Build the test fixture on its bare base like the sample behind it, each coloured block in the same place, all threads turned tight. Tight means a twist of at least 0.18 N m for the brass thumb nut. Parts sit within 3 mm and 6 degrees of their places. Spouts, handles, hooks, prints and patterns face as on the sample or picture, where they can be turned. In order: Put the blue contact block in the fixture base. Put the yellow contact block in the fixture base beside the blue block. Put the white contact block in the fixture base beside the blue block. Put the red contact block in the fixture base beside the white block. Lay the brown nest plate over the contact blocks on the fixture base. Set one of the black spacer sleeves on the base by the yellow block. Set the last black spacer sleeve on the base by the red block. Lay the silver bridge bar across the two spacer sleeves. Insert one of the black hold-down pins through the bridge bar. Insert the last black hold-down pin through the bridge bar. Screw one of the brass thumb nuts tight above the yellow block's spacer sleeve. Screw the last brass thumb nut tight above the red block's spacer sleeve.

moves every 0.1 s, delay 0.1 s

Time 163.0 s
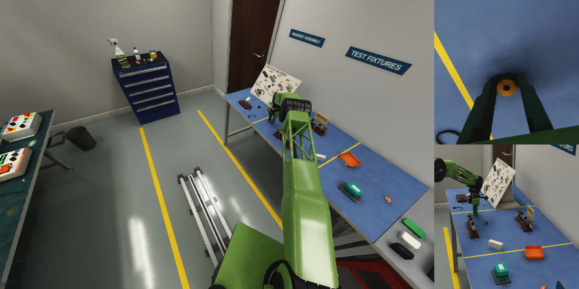C549 R623722510500600500545500411034e599612407

R500501500500500500467
hold
hold
hold
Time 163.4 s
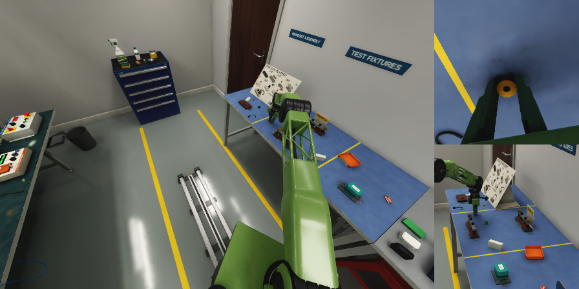C549 R623722510500600500545500411026e599612407

hold
hold
hold
hold
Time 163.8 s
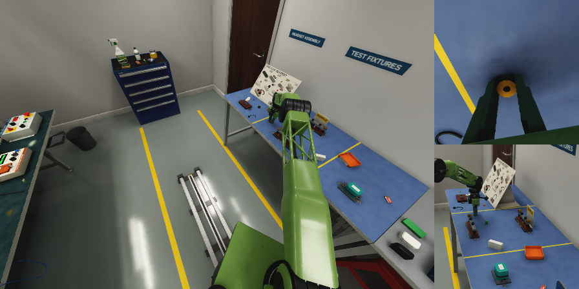C549 R623722510500600500545500411025e599612407

R500488498
R502477494500499500500
R506470481500497500500
R509472469500495500500
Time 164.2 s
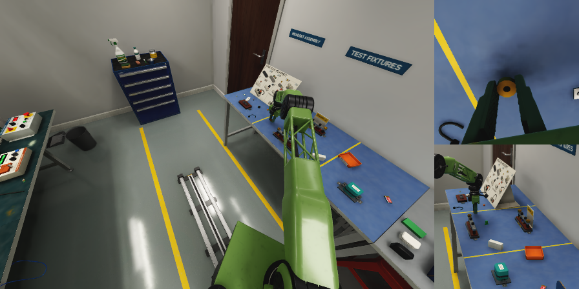C548 R623716509500600501546501411025e599607406

R512473459500493500500
R513475454499492500500
R514479451499491500500
R515481449499492500500
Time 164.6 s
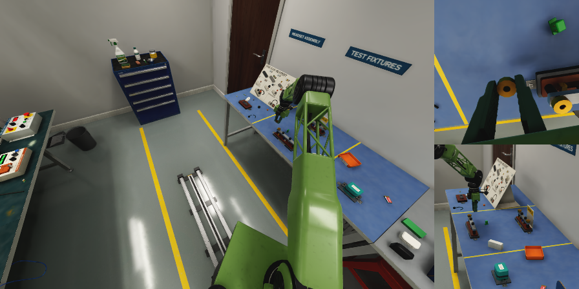C549 R629705491500600501555501417025e603580399

R515483448499492500500
R515486448499492500500
R516488448499492500500
R516490447499492501500
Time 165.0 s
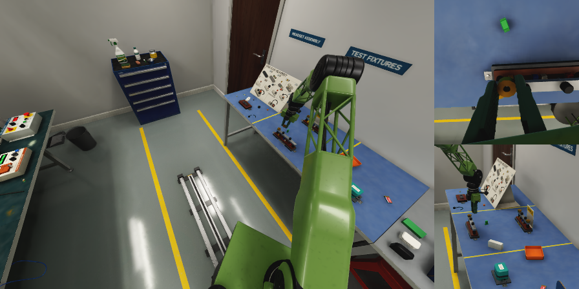C549 R635699468500600501565500424025e608558389

R516494447499492501500
R516497447500492500500
R514503452500492500500
R512509457499493500500
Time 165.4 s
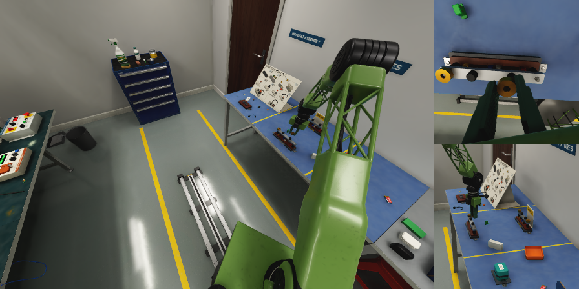C549 R642696446500600501574501432025e615544379

R509516471499495500500
R505518483
R502513493500499500500
hold
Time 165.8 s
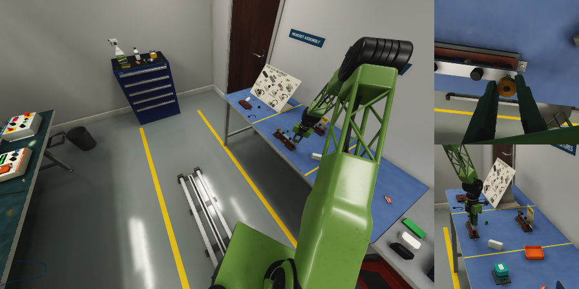C549 R646703434499600500578501437025e620543376

hold
hold
hold
R500502500499500499500
R501504501
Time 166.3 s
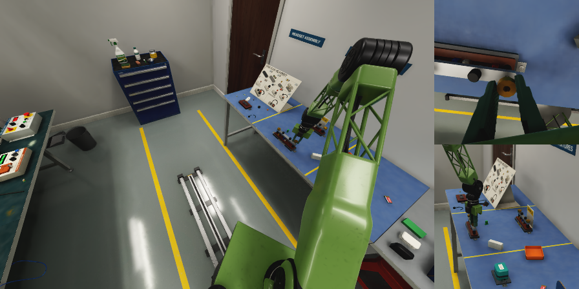C549 R646703434500600501578501437025e620543376

R501506501
R501505500
R500505500
R500505500
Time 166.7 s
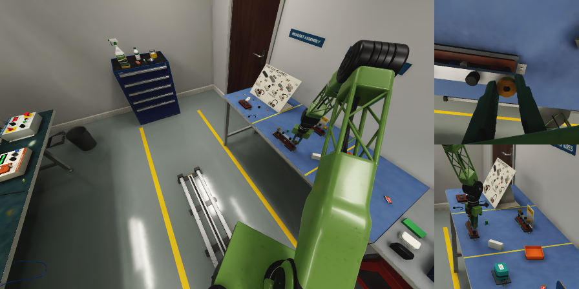C549 R646705435500600500578499437025e621545377

hold
hold
R500501501500517500507
R500501501500534500500
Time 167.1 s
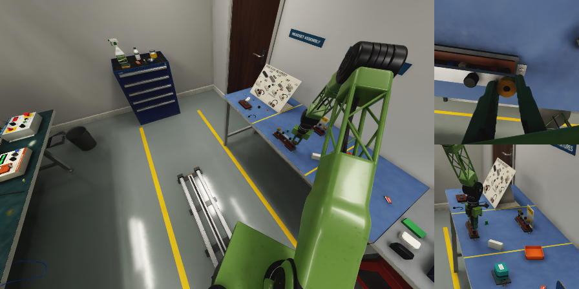C549 R646706435500600500578500437025e621546378

R500501501500541500500
R500501501500542500500
R500501501500542499500
R500501501500542499500
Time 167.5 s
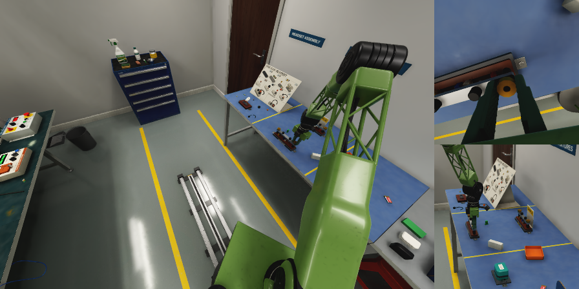C548 R646706435500600500534500406026e621546378

R500501501500542500500
R500501501500542500500
R500501501500542500500
R500501502500542500500
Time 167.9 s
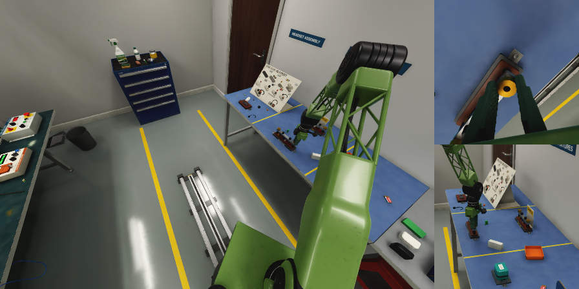C548 R646706434500600499473500404026e621546378

R500501502500542499500
R500501502501542499500
R500501502501542500500
R500501502501542500500
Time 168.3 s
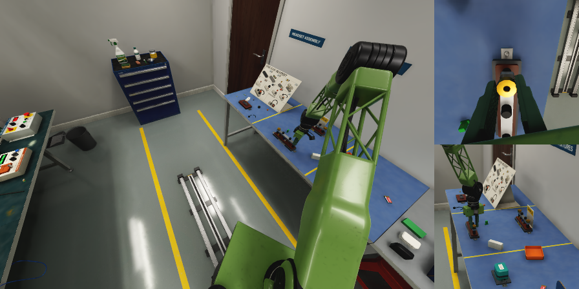C548 R646706434501600499422500437026e621546378

R500501502501542499500
R500501502501542499500
R500501502501542499500
R501501502501542499500
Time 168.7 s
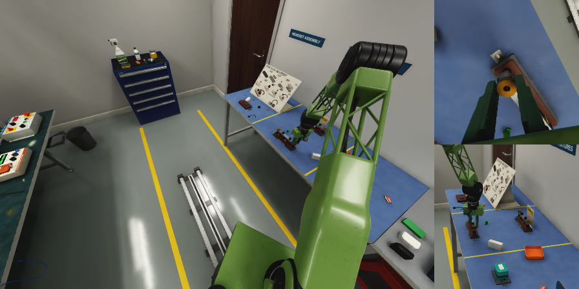C548 R646706434501600499400500494026e621546378

R501501502501541499500
R501501502500541499500
R501501502500542499500
R501501502501542499500
